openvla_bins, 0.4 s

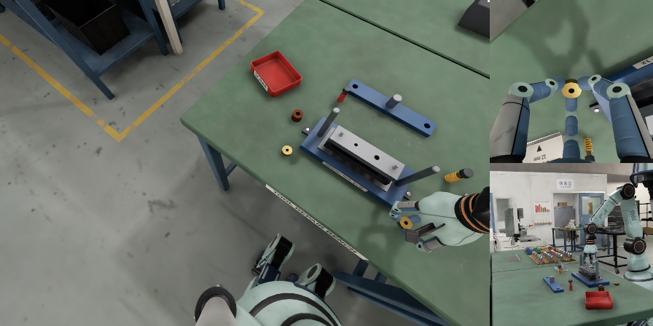R 370 138 476, 0 36 93, 15 -92 36, 21, tips 0 -19 146, 16 9 146, -16 9 146. Base. Camera 534, 0 -36 -93

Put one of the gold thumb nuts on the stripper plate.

126 91 75 128 128 128 11 128 128 128 128 128 128 128 128 128 128 128 128
